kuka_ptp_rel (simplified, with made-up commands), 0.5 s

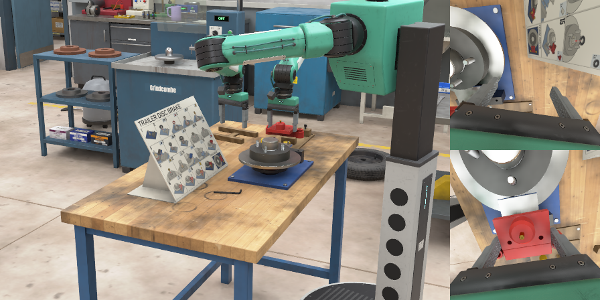R joints 80 4 -109 109 73 -75 5, 374 84 143, 0 -1 -100, 97 24 0, 90. L joints 82 49 -104 113 77 -73 -25, 508 221 167, 0 -2 -100, 100 -2 0, 98. Torso joints 836. Base. Camera -921 2082 806, 59 -75 -30, -78 -62 0

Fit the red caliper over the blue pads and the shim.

R: PTP_REL {A1 -2.00, A2 -2.90, A3 -1.27, A4 -2.90, A5 -1.48, A6 0.81, A7 0.82}
R: GRIP(79.8)
